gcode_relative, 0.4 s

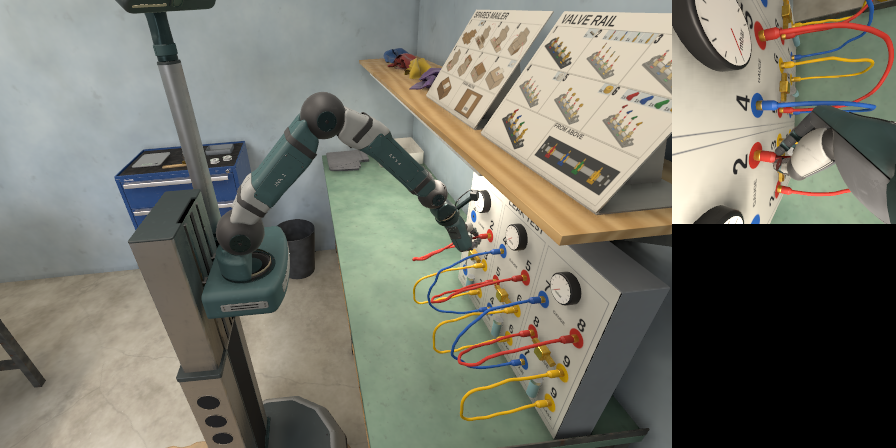R 708 96 298, 75 52 -42, -6 -57 -82, 0, tips 9 37 123, 16 55 126, 6 43 71. Base. Camera 264 -769 909, 3 86 -52, 100 -7 -6

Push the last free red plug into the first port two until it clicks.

G91 G1 X-24.2 Y-5.7 Z3.2 A0.0 B0.0 C0.0 S18.9
M100 (thumb) -0.1 -11.4 0.9
M100 (index) -1.2 15.5 -0.7
M100 (middle) 0.0 -0.1 1.7
M100 (base) 0.4 0.0 0.0
